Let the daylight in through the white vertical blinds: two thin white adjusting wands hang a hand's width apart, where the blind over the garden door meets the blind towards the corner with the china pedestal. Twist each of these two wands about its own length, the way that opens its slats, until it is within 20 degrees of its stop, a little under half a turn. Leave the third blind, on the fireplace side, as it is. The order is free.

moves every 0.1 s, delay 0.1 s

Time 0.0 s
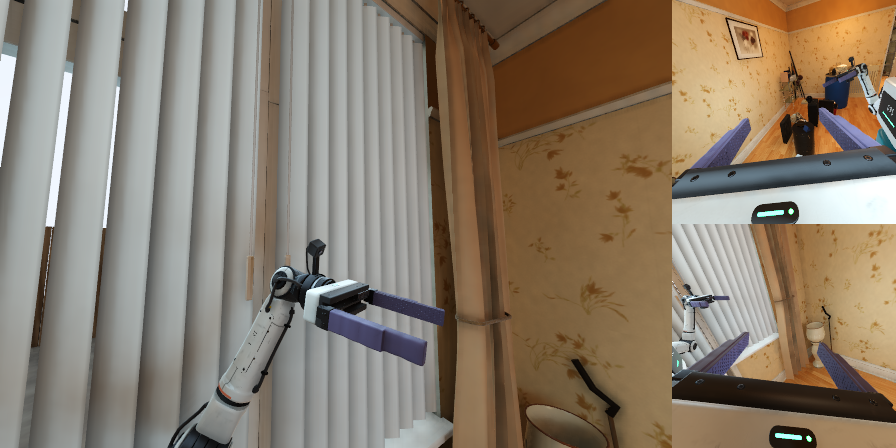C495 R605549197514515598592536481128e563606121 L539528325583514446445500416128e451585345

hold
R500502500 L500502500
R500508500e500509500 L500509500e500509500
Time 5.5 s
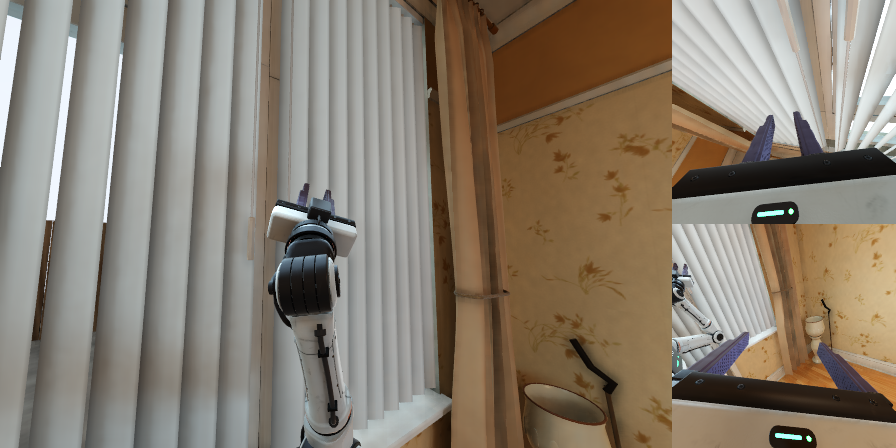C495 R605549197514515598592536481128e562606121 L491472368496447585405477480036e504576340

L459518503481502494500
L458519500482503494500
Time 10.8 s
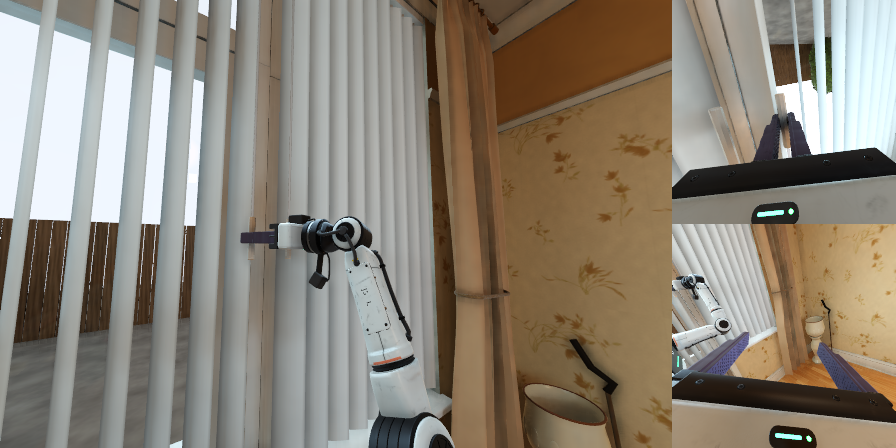C495 R605548197514515598592536481128e563606121 L453495382411500545455500411016e529563322

L503501501500502500513
L503501500500503500500
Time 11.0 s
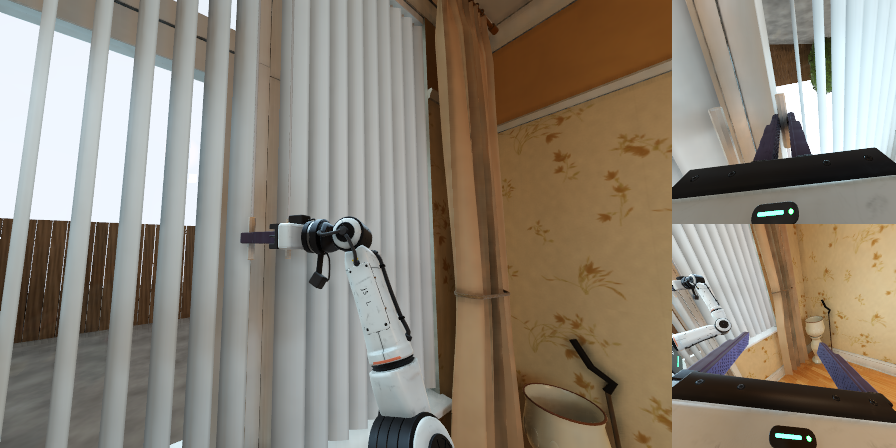C495 R605548197514515598592536481128e563606121 L453495382411500546454500411016e529563322

L503501499500504500500
L503501499500504500500
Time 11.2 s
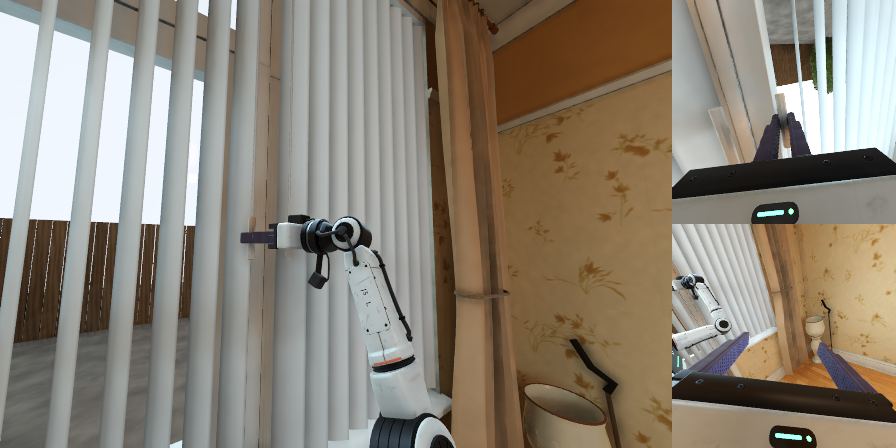C495 R605548197514515598592536481128e563606121 L453495382412500548452500412024e530563321

L501501500500505500500
L499502502500508500500
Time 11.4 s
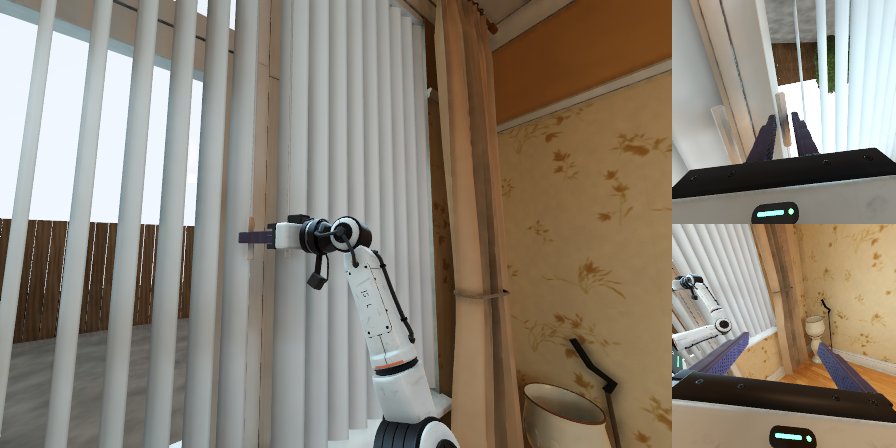C495 R605549197514515598591536481128e563606121 L454495381414500551449500414029e530563320

L500501501500513500500
L501500501499516499500
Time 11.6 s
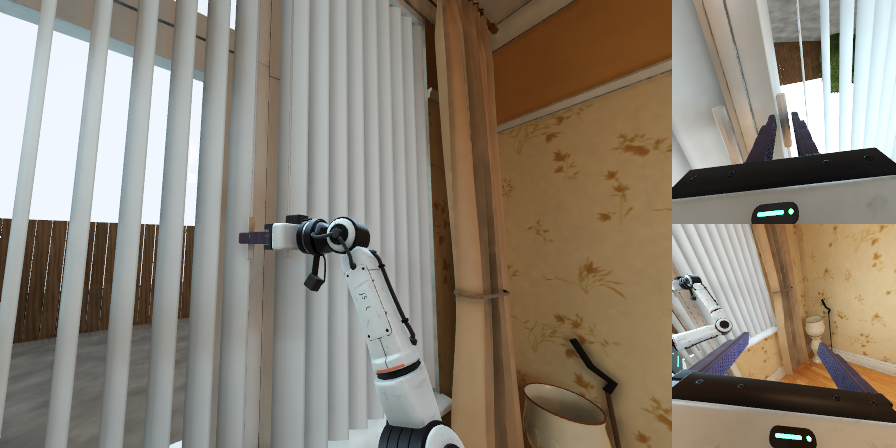C495 R605549197514515598592536481128e563606121 L453496382418500557443500418029e533562316

L501500501499517499500
L501500501500517500500
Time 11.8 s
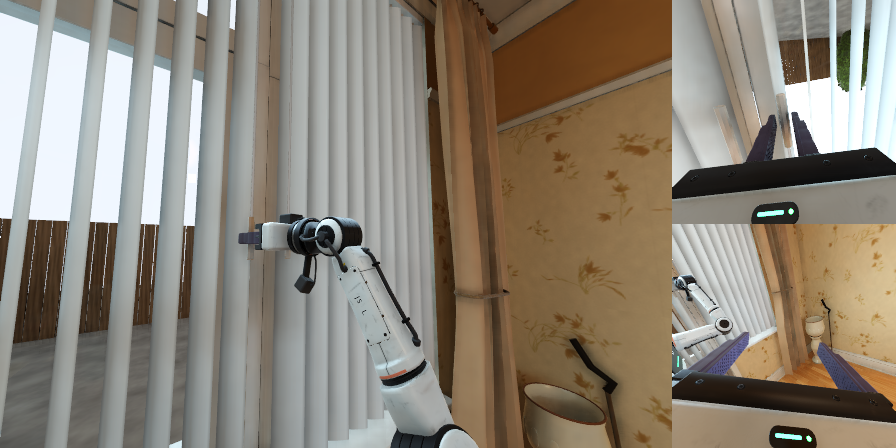C495 R605549197514515598592536481128e563606121 L454496382426501567433500426029e535559312

L501500501500517500500
L501500501500517500500e504482492
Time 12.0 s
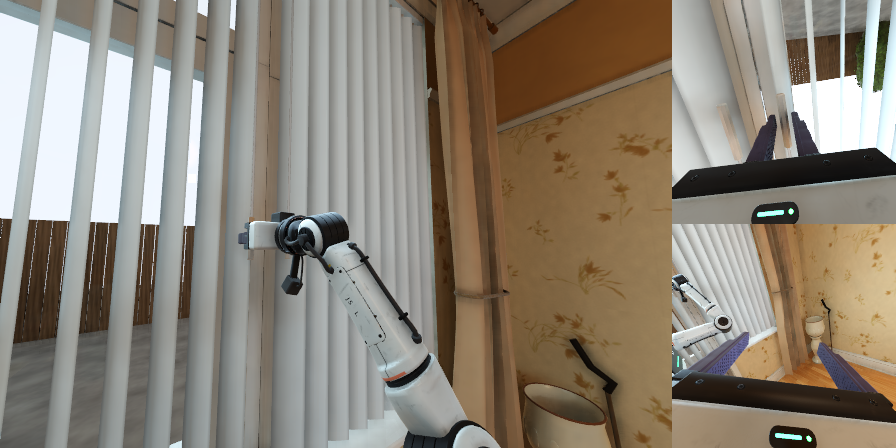C495 R605549197514515598592536481128e563606121 L454496382436500577423500436029e537554308

L501500501500517500500e498483502
L501501501500517500500
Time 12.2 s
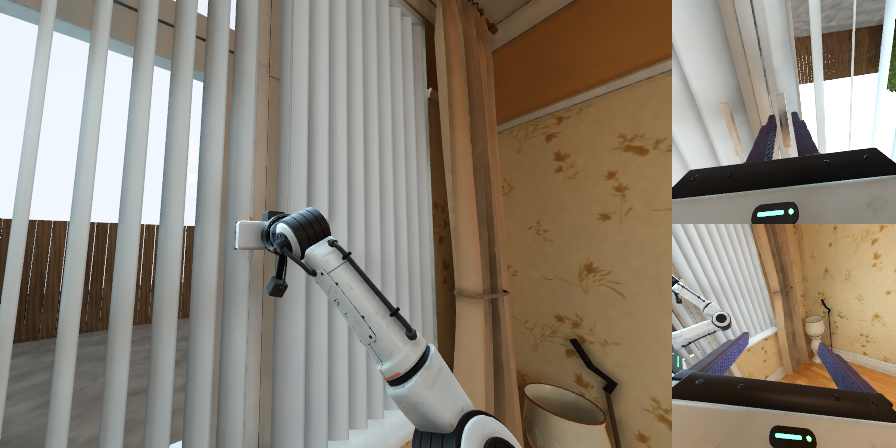C495 R605549197514515598592536482128e563606121 L454496383446500584416500446029e537551309

L501500501500517500500
L502499500500517500500
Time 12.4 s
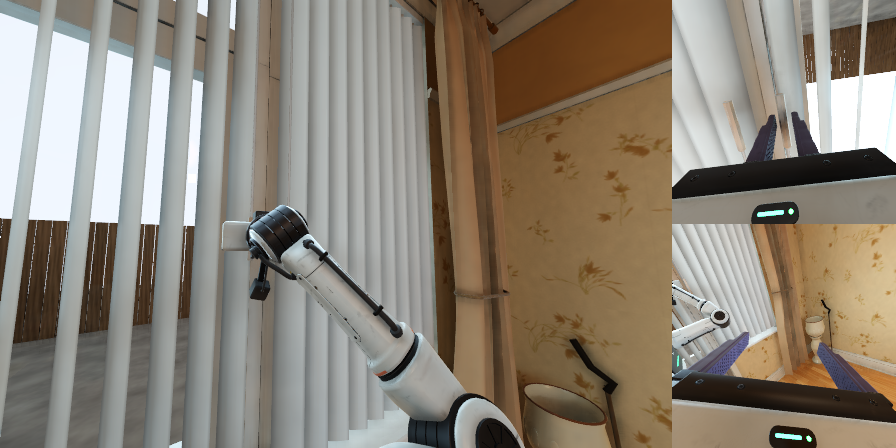C495 R605549197514515598592536482128e563606121 L454496383458500591409500458029e537545308

L501500500500517500500
L502501501500517500500
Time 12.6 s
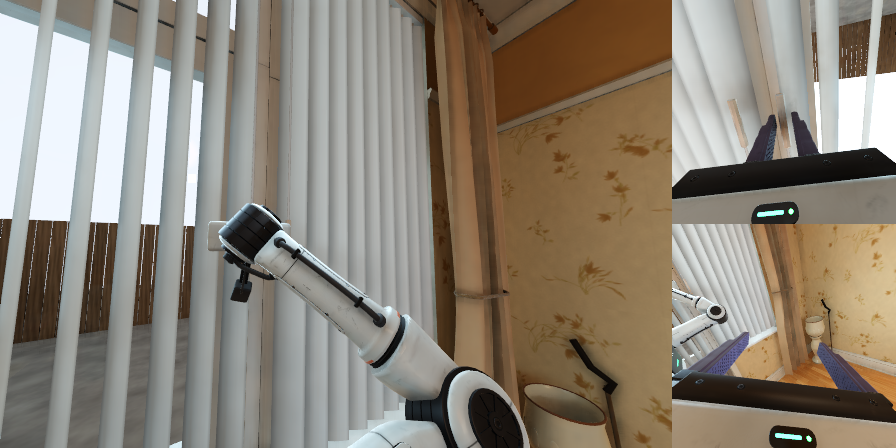C495 R605549197514515598592536482128e563606121 L455496383470500595405500470029e535538309

L502500501500517500500
L501500500499518500500
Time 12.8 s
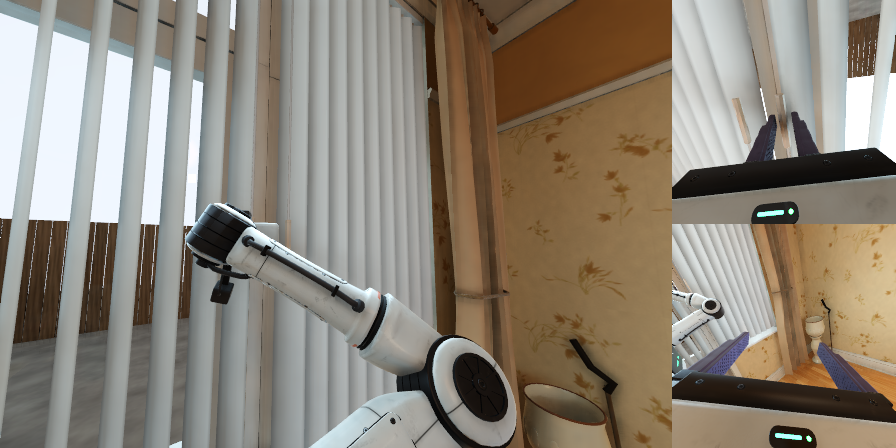C495 R605549197514515598592536482128e563606121 L455496383483500599401500483029e532530310

L501500500499518500500e477456500
L502500500500517500500
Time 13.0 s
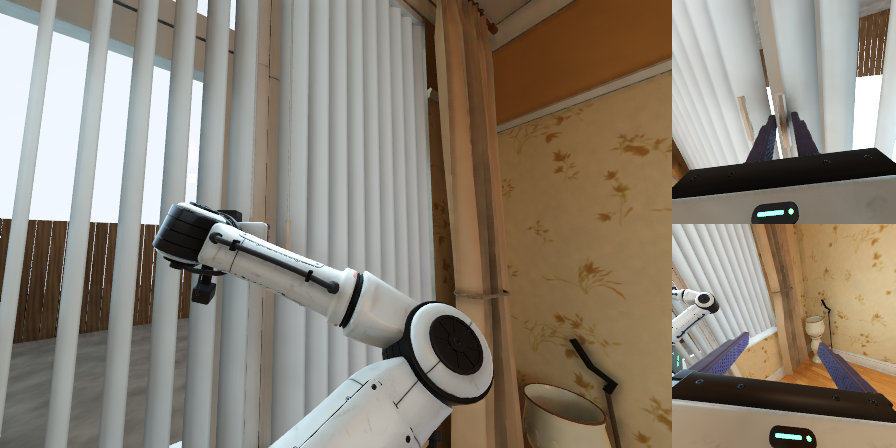C495 R605549197514515598592536482128e563606121 L455496383497500600400500497029e526520310

L502500500500517500500
L501501500500516500500
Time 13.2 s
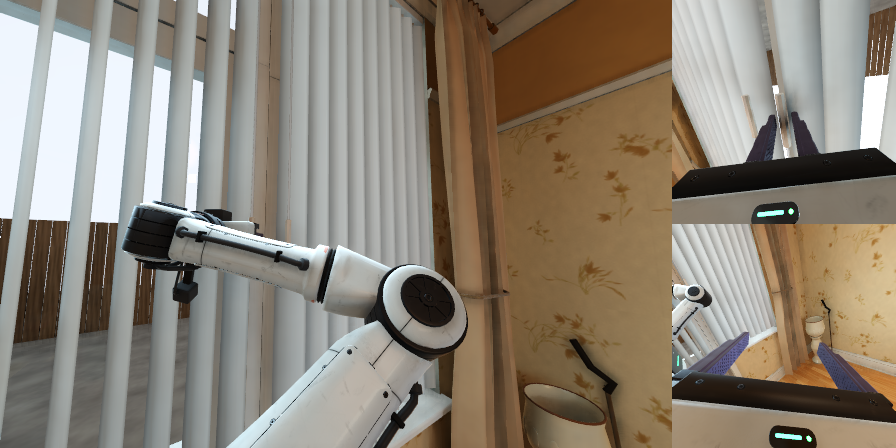C495 R605549197514515598592536482128e563606121 L456496383510500600400500510029e520512311

L500500499500510500500
hold
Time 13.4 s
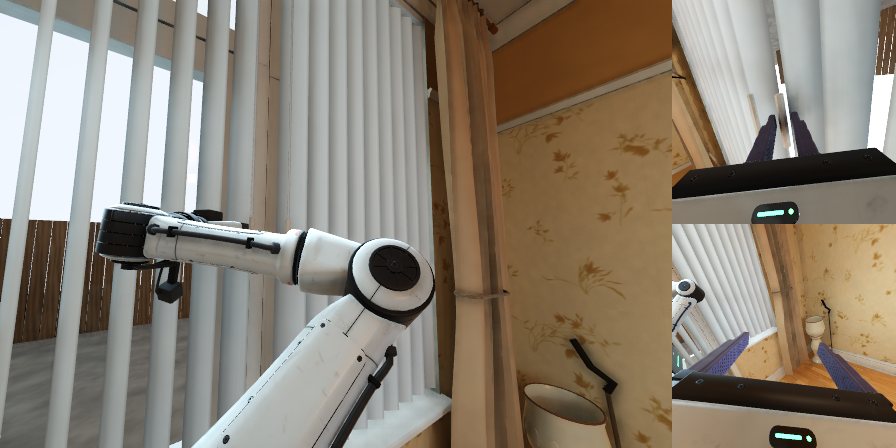C495 R605549197514515598592536482128e563606121 L456496383521500598402500521029e516508312

L501500500
hold
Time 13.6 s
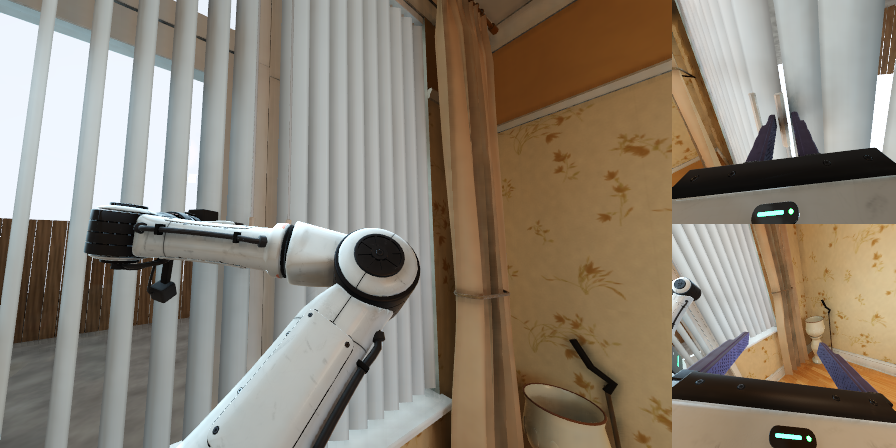C495 R605549197514515598592536482128e563606121 L456496383522500598402500522029e515508312

L500501501500500500471
hold
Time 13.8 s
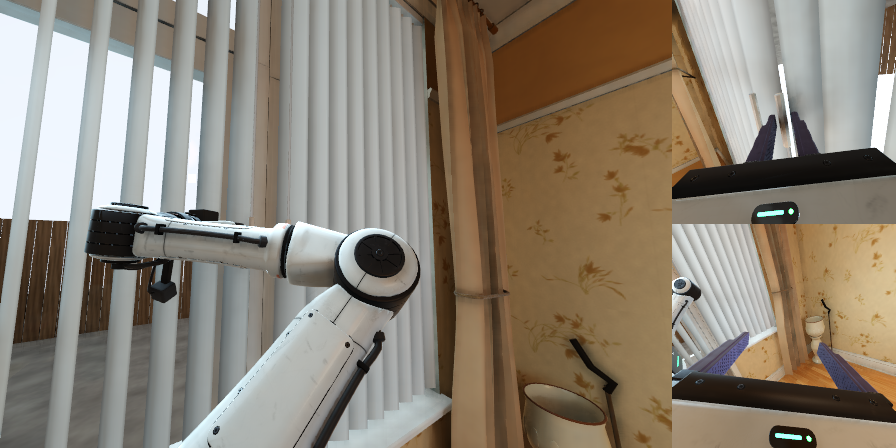C495 R605549197514515598592536482128e563606121 L456496383522500598402500522029e516508312

L500500500
hold
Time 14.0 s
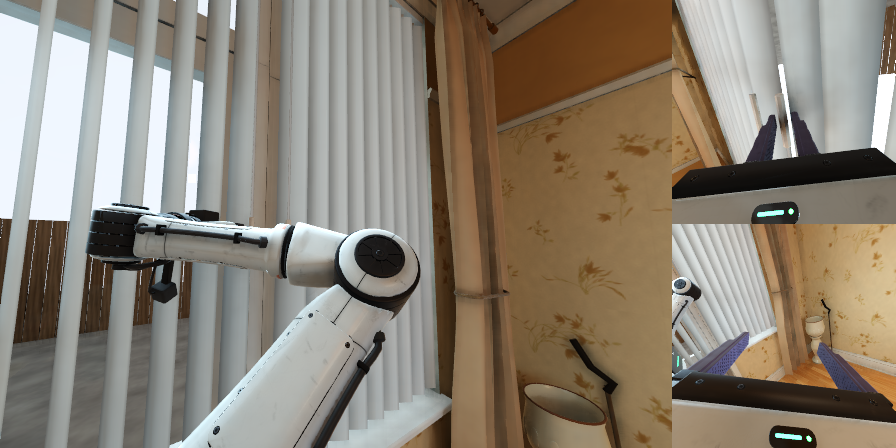C495 R605549197514515598592536481128e563606121 L456496383522500598402500522026e516508312

hold
hold
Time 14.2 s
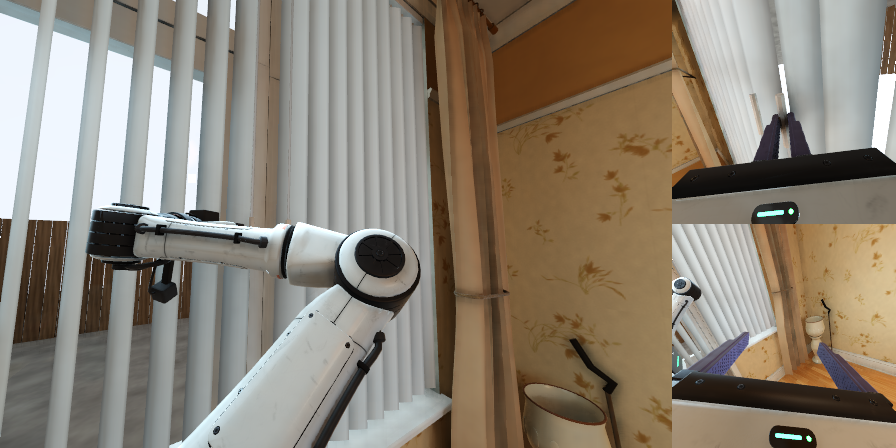C495 R605549197514515598592536481128e563606121 L456496383522500598402500522016e516508312

L499500500500499500500
L498500500500492500500
L498500500500484500500e529527491
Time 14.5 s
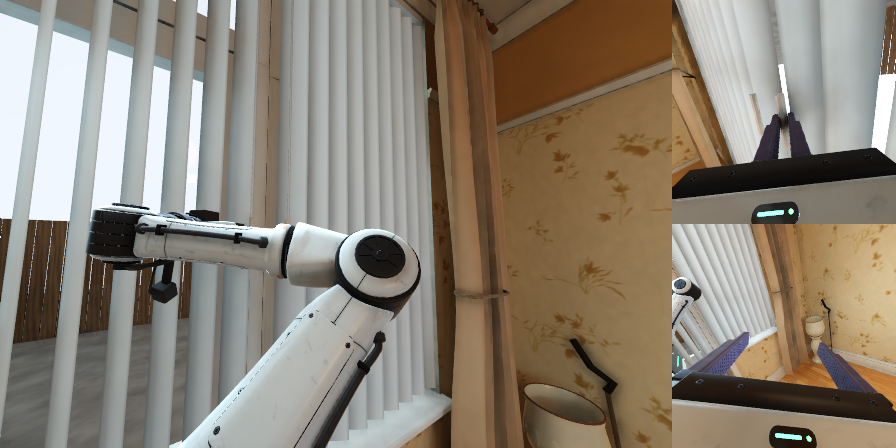C495 R605549197514515598592536481128e563606121 L456496383522500598402500522016e516508312

L497500500500480500500
L498500500500481500500
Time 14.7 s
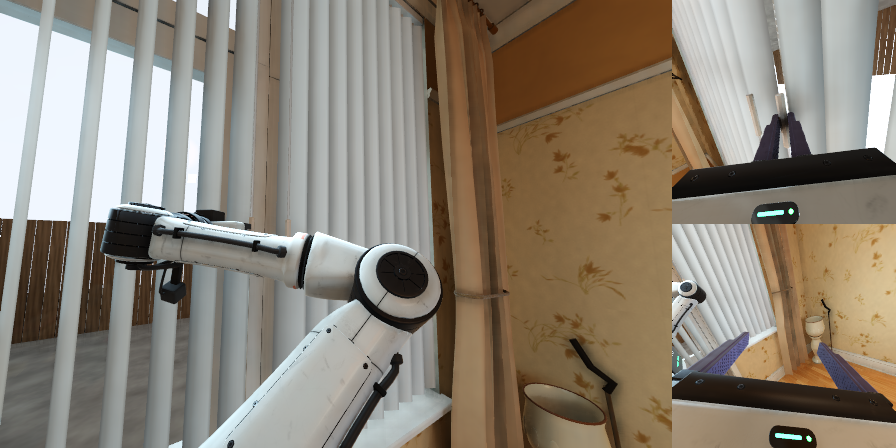C495 R605549197514515598591536481128e563606121 L456496383505500600400500505016e526519309

L497500500500482500500
L497500500500482500500
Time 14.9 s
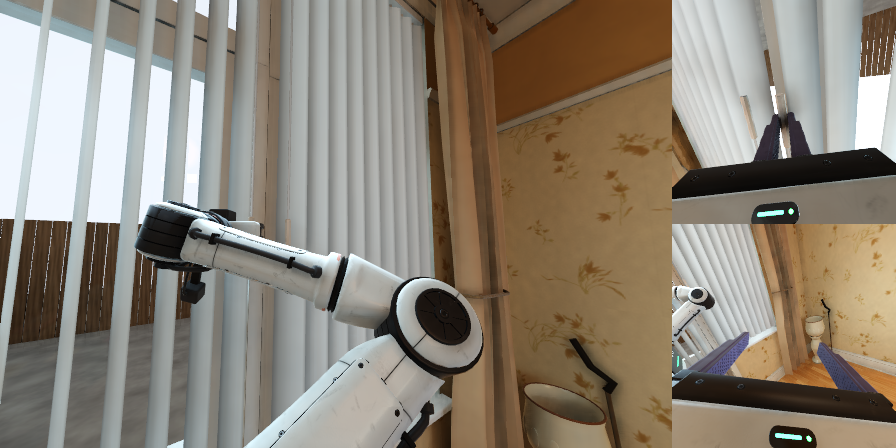C495 R605549197514515598591536481128e563606121 L455496383490500600400500490016e532528308

L497500500500482500500
L498500500500482500500
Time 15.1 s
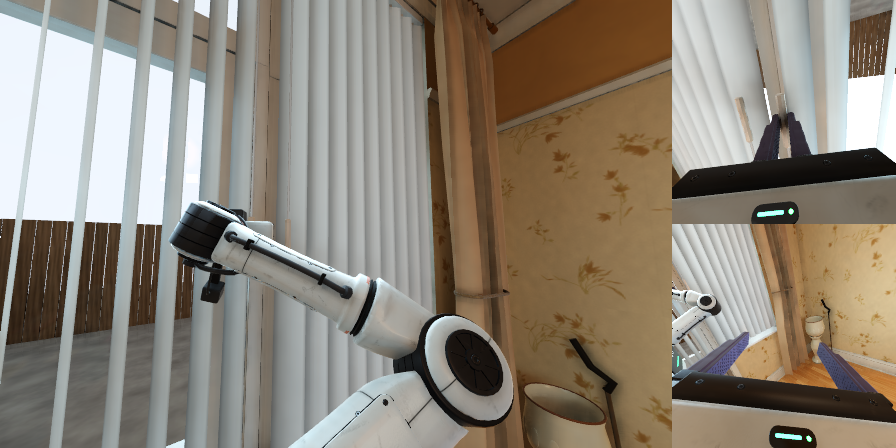C495 R605549197514515598591536481128e563606121 L455496383476500597403500476016e535536307

L498500500500482500500e506541507
L498500500500482501500e500540513
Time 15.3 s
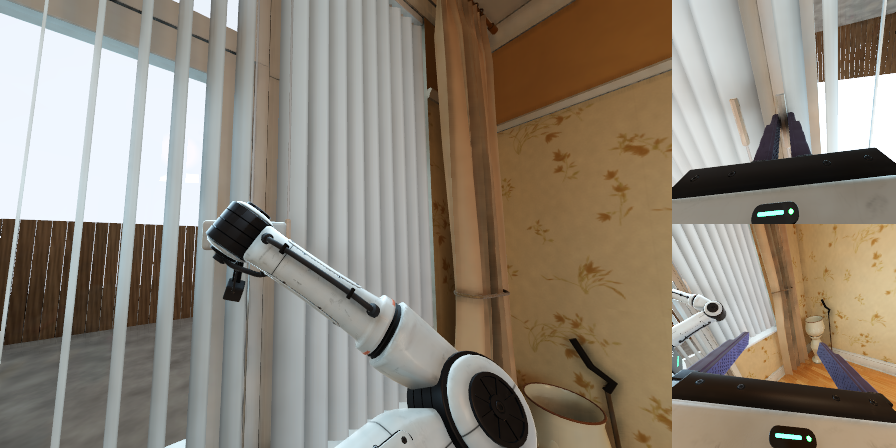C495 R605549197514515598591536481128e563606121 L455496383462501592408500462016e537545308

L498500500500482501500
L498501499500482501500
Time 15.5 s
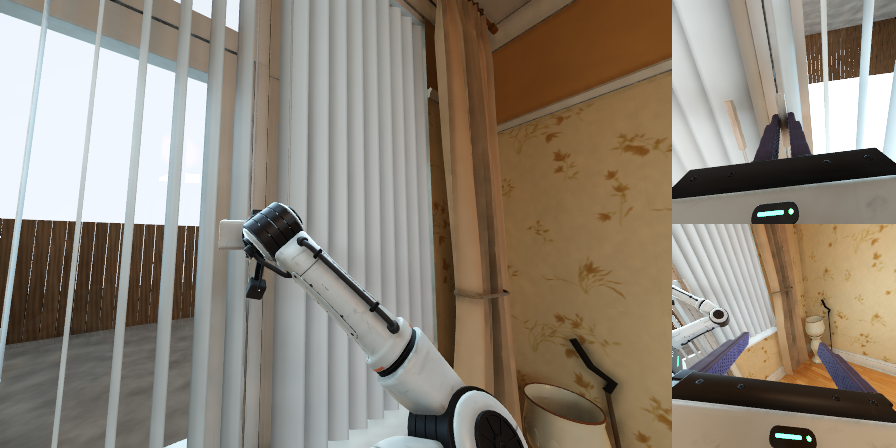C495 R605549197514515598591536481128e563606121 L454496382448501585415500448016e537553310

L498501499500483501500
L499500499500483501500
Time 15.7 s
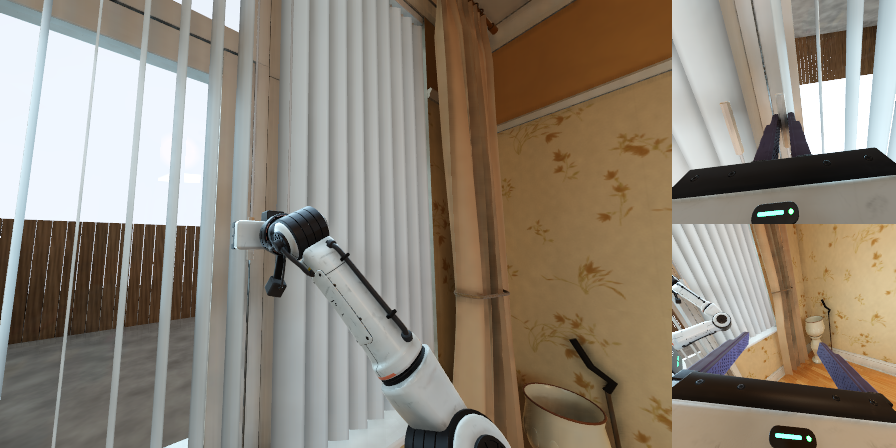C495 R605549197514515598592536481128e563606121 L454496382436501577423500436016e535558312

L499500499500482501500
L499500499500482501500
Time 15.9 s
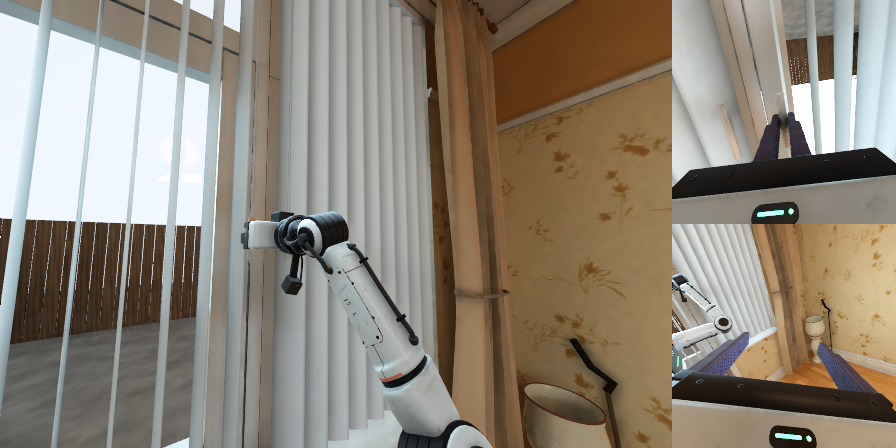C495 R605549197514515598592536481128e563606121 L454495382425501567433500425016e533562316

L499500499500482501500
L499500499500483501500
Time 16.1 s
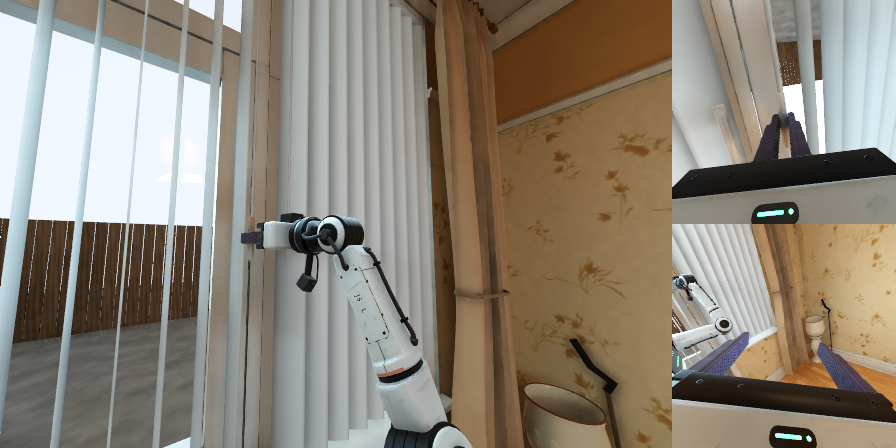C495 R605549197514515598592536481128e563606121 L453495381416500555445500416016e530563321

L499500499500483501500
L499500499500484501500
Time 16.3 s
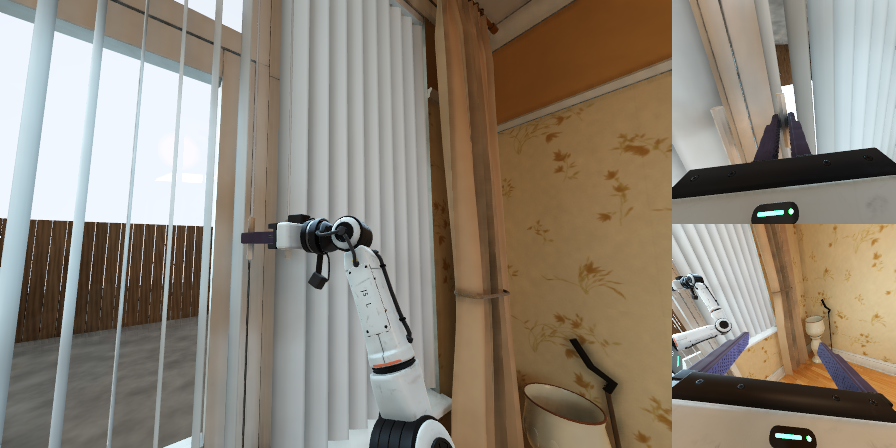C495 R605549197514515598592536481128e563606121 L453495381409500542458500409016e526564325

L500500499500490501500
hold
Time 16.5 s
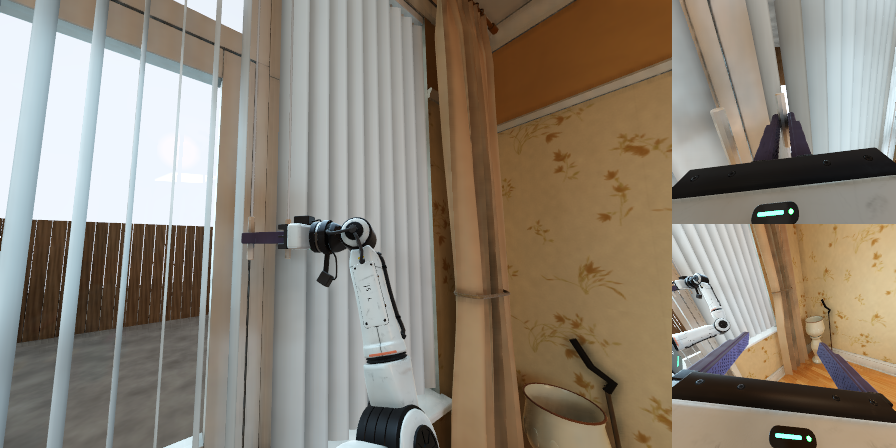C495 R605549197514515598592536481128e563606121 L453495381405500532468500405016e524563327

hold
L500500500500501500513
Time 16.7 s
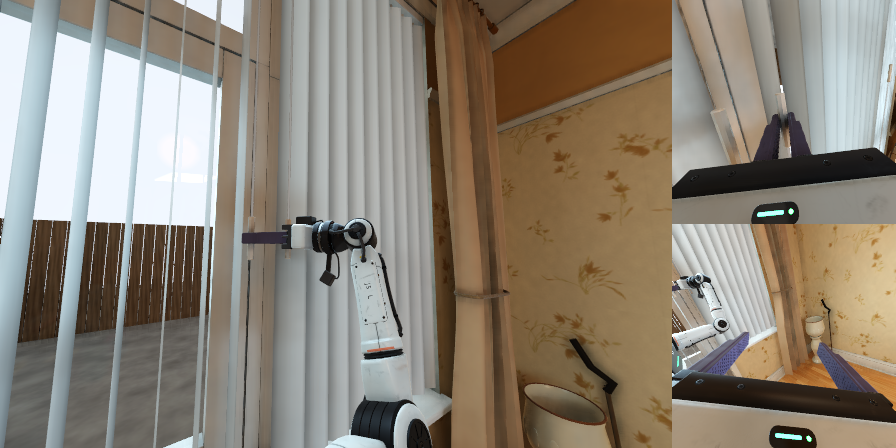C495 R605549197514515598592536481128e563606121 L453495381405500530470500405016e524563328

L500500501500502500500
L501500501500503500500
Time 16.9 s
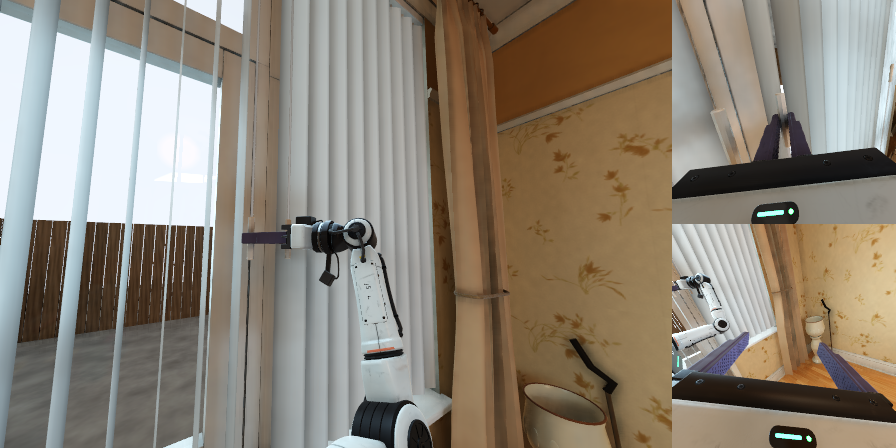C495 R605549197514515598592536481128e563606121 L453495381405500531469500405016e524563327

L501500500500503500500
L503500499500505500500
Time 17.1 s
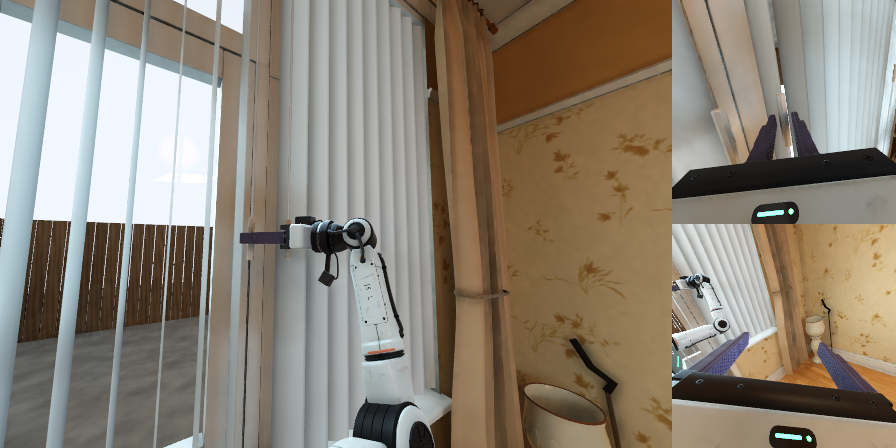C495 R605549197514515598592536481128e563606121 L453495381406500534466500406029e525563327

L506500498500508500500
L512500495500513500500
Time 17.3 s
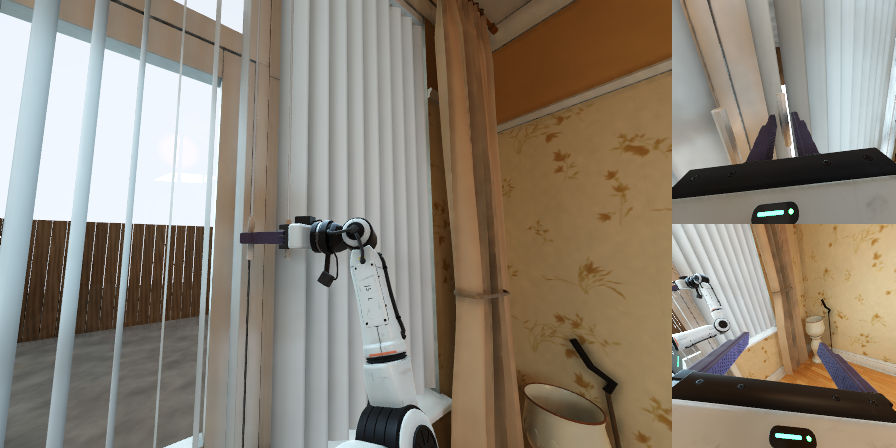C495 R605549197514515598592536481128e563606121 L454496381407500538462500407029e526564324

L516500491500516500500
L518500488500517500500
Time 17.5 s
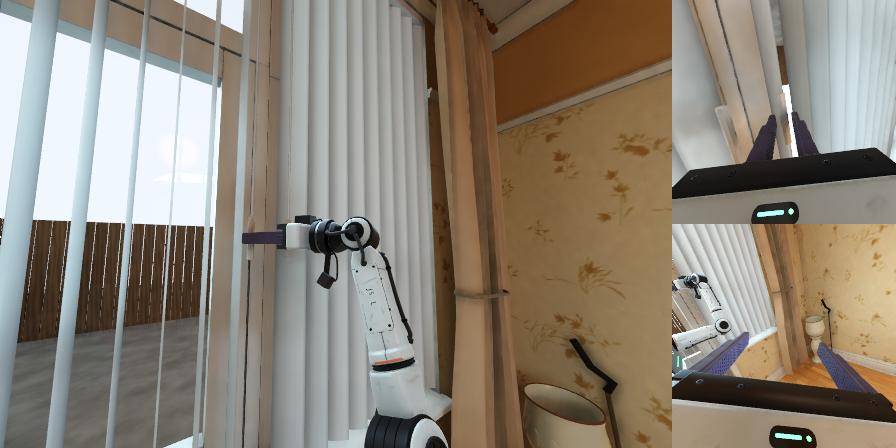C495 R605549197514515598592536481128e563606121 L457496379412500548452500412029e531565319

L517500489500517500500
L514501495500517500500
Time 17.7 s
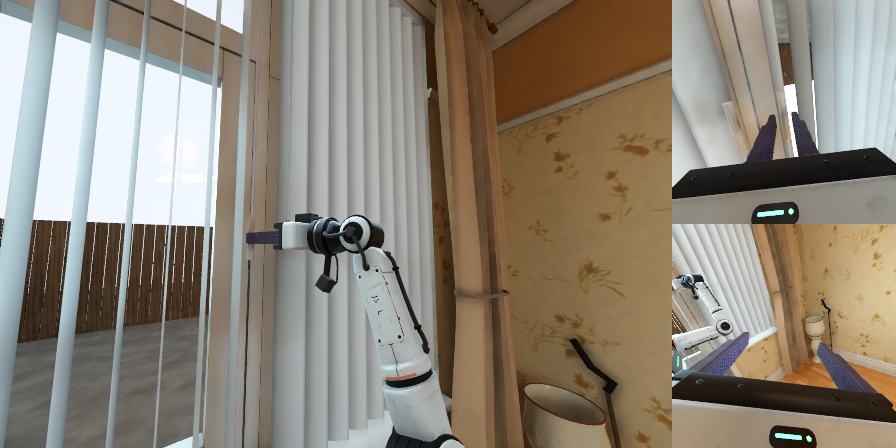C495 R605549197514515598592536481128e563606121 L461496377420500559441500420029e535565312

L511500500500518500500e510494482
L511500505500518500500e505495491
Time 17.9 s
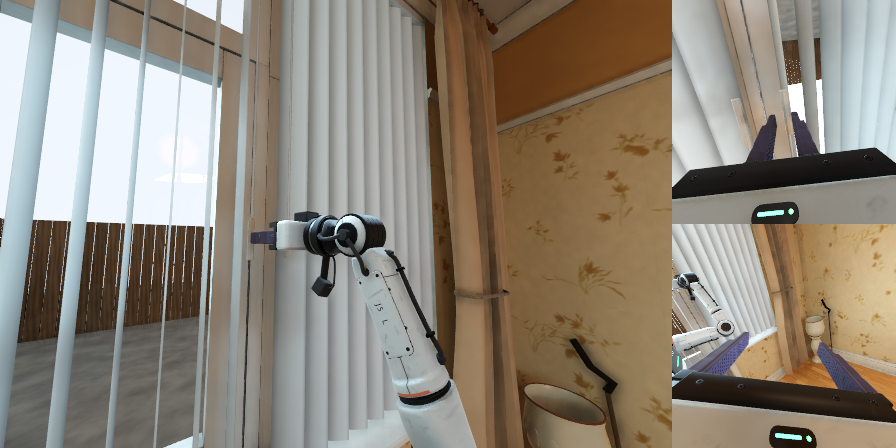C495 R605549197514515598592536481128e563606121 L464496376429500570430500429029e537564308

L512500508500517500500e502495497
L514501509500517500500e500493500
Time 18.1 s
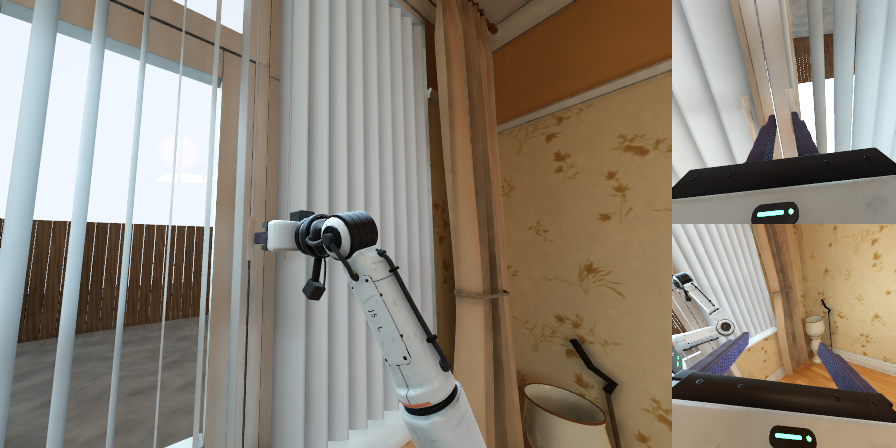C495 R605549197514515598592536481128e563606121 L466496377436500577423500436029e538563307

L515500509500518500500e501491499
L513500509500518500500e499489503
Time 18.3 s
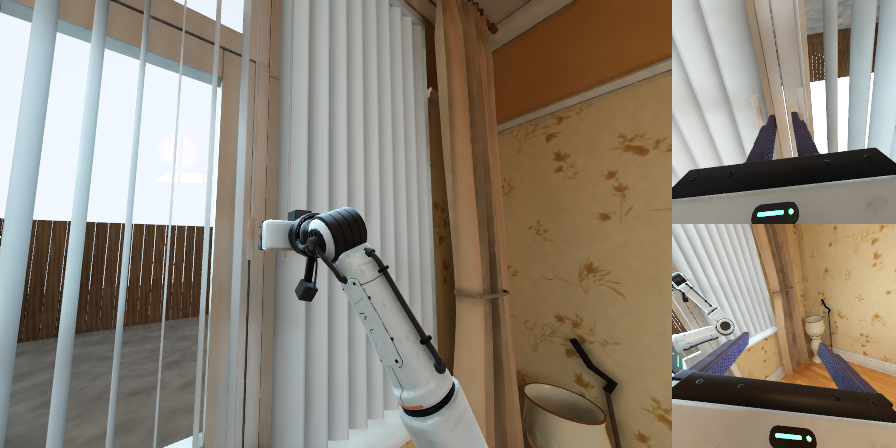C495 R605549197514515598591536481128e563606121 L470496379450500587413500450029e538561307

L512500509500517500500e497489507
L510500509500517500500e497483506
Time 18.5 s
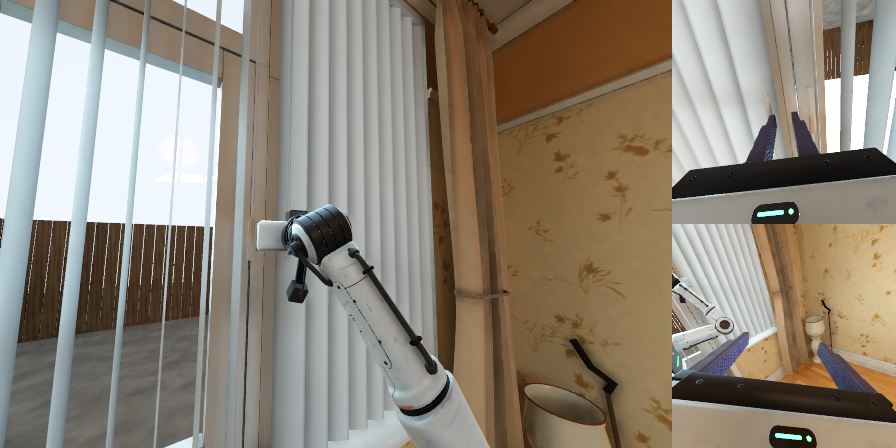C495 R605549197514515598592536482128e563606121 L473496381462500593407500462029e538558308

L508500509499518500500
L503500511500518499500
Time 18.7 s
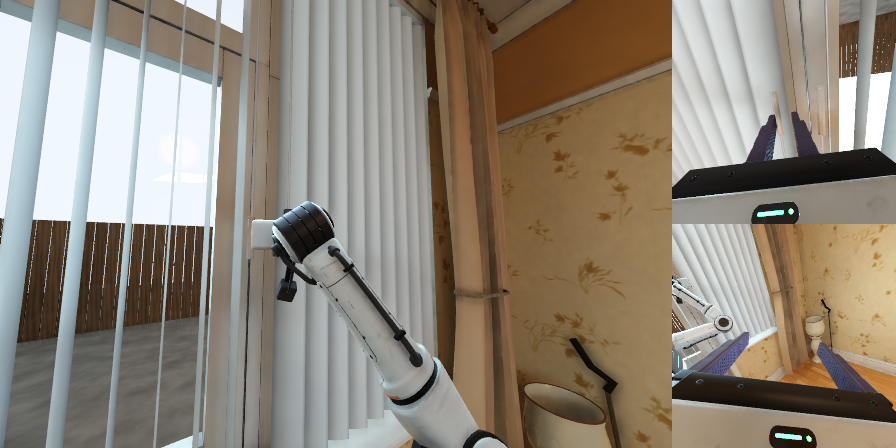C495 R605549197514515598592536481128e562606121 L475496383475500597403500475029e537553309

L499501516500518500500
L498500520500518500500
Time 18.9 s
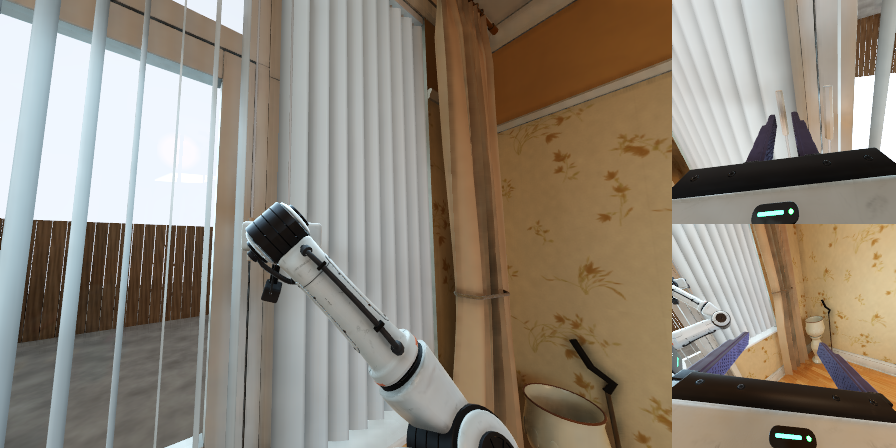C495 R605549197514515598592536482128e562606121 L475496386489500599401500489029e535547312

L499500520500518500500e485463512
L500500517500518500500e483462510
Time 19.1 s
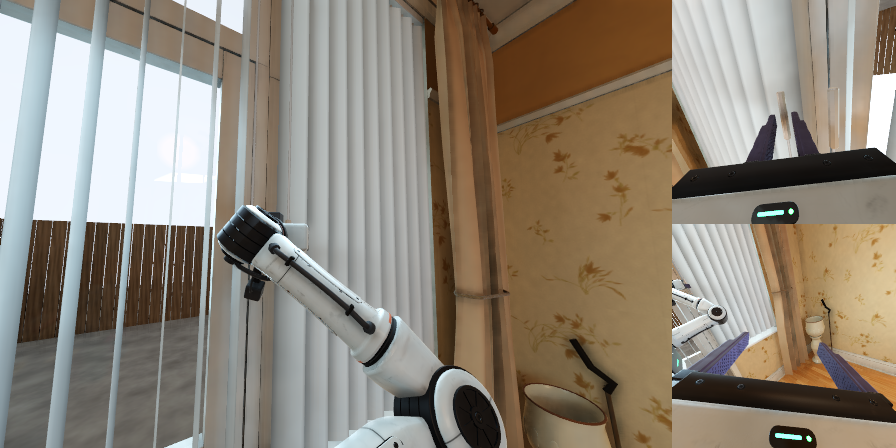C495 R605549197514515598592536482128e563606121 L475496391503500600400500503029e532539315

L502500512500516500500
L501500506500510500500
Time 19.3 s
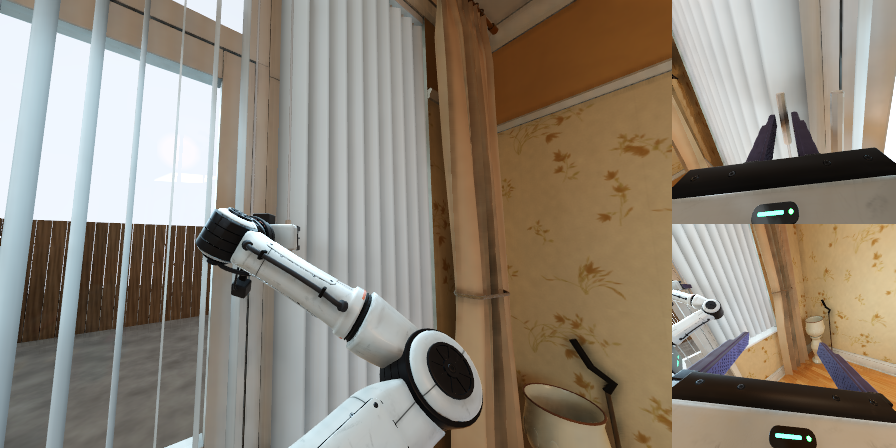C495 R605549197514515598592536482128e562606121 L475496394516500599401500516029e528532317

hold
hold
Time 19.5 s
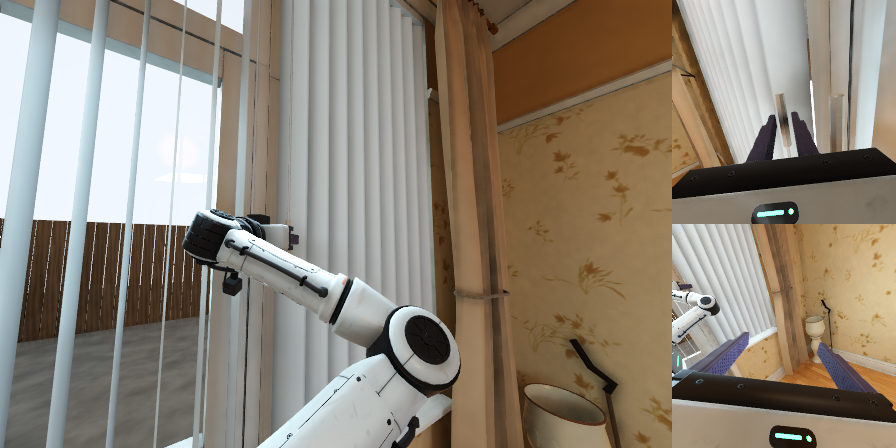C495 R605549197514515598592536482128e563606121 L475496395522500597403500522029e527530318

L500500500500499500471
R500500500
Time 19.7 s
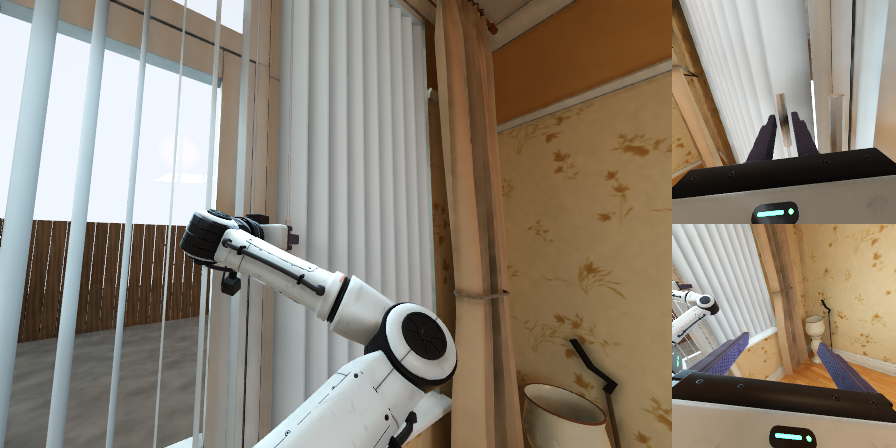C495 R605549197514515598592536482128e563606121 L475496395522500597403500522029e527530318

hold
hold
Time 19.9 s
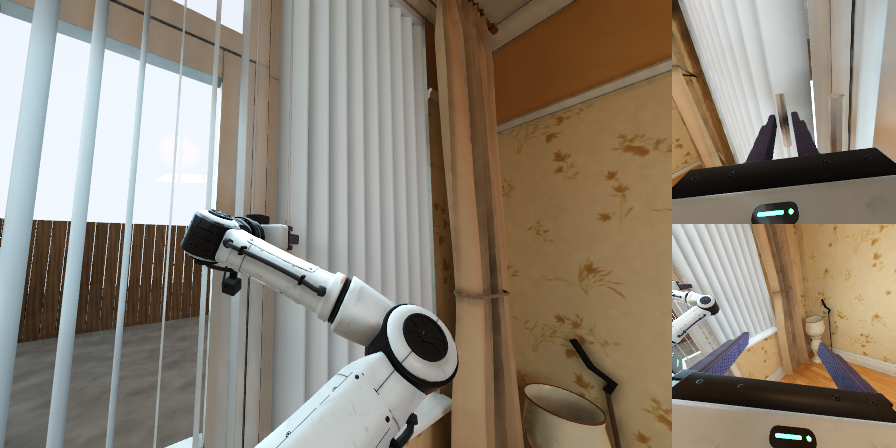C495 R605549197514515598592536481128e563606121 L475496395522500598402500522029e527531318

hold
hold
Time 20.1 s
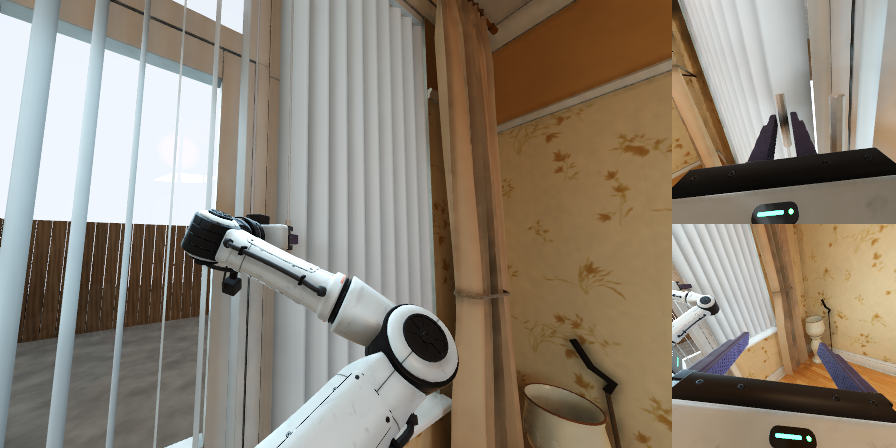C495 R605549197514515598592536481128e563606121 L475496395522500598402500522016e527531318

L500500500500499500500
L499500500500492500500
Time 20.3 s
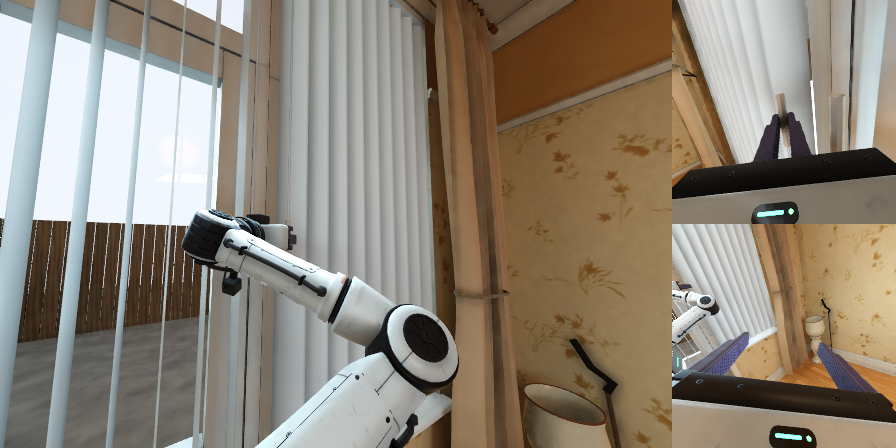C495 R605549197514515598592536481128e563606121 L475496395521500598402500521016e527531318

L499500500500485500500
L498500500500482500500
